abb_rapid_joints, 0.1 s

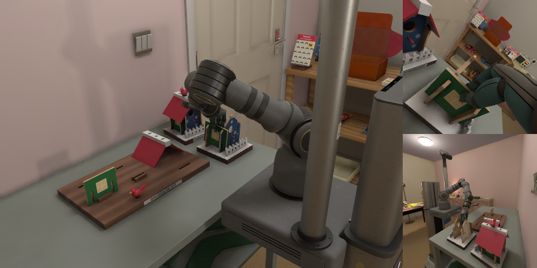R joints -54 55 -71 116 13 30 81, 461 -153 107, 15 -12 -98, 0 -99 13, 0, tips 14 34 104, 18 46 106, 6 46 105. Torso joints 574. Base. Camera -311 777 688, 60 -66 -45, -75 -66 -3
MoveAbsJ [-54.5,55.0,-70.6,116.0,13.2,29.7,81.5], vmax, fine, tool0;
g_MoveTo 0.0;
Set_thumb [14.0,34.1,104.3];
Set_index [18.0,45.7,106.4];
Set_middle [6.0,45.7,104.6];
Set_torso [574.3];
Set_base [0.0,0.0,0.0];

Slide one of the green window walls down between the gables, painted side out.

MoveAbsJ [-53.6,55.9,-69.4,115.7,13.7,29.2,81.6], vmax, fine, tool0;
Set_thumb [18.3,72.9,78.2];
Set_index [14.9,14.7,88.1];
Set_middle [4.3,32.0,97.5];
Set_base [-0.1,-0.1,0.0];
